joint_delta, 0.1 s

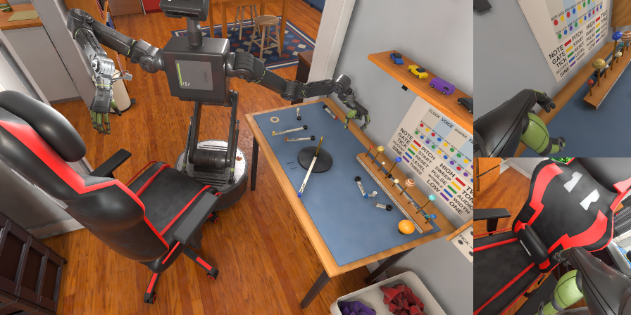R joints -1 120 8 136 83 -50 61, 380 -289 910, 0 0 -100, 100 0 0, 96, tips 15 -12 123, 21 106 124, 4 106 125, -13 107 122, -28 104 102. L joints -31 46 78 95 31 -88 44, 150 764 802, 24 1 -97, 4 -100 0, 58, tips 15 -10 124, 24 -83 125, 6 -83 126, -10 -40 66, -22 -39 59. Torso joints 260. Base. Camera 1136 338 1604, -67 -9 -74, -13 99 -1

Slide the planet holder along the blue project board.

Rt500500500 L568561390431428511629499t500500500i500500500r500501500l501500500 B500500500
